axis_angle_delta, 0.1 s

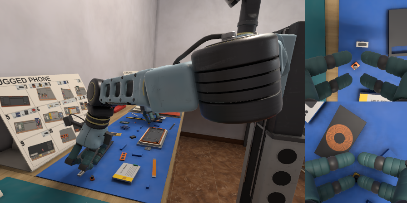R 418 -194 6, -20 -16 -97, -64 77 0, 2, tips 19 -9 109, 19 10 109, -19 9 109, -19 -9 109. L 496 330 39, 26 1 -97, 3 -100 0, 10, tips 19 13 109, 19 -13 109, -19 -13 109, -19 13 109. Base. Camera 238 708 326, 20 -96 -21, -97 -21 6

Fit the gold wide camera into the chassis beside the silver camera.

right position: 0.0 0.0 0.1; gripper: 0.1; thumb: 0.0 0.5 0.0; index: 0.0 -0.5 0.0; middle: 0.0 -0.5 0.0; ring: 0.0 0.5 0.0
left thumb: 0.0 0.0 0.0; index: 0.0 -0.1 0.0; middle: 0.0 -0.1 0.0; ring: 0.0 0.1 0.0
base: 0.0 0.0 0.0
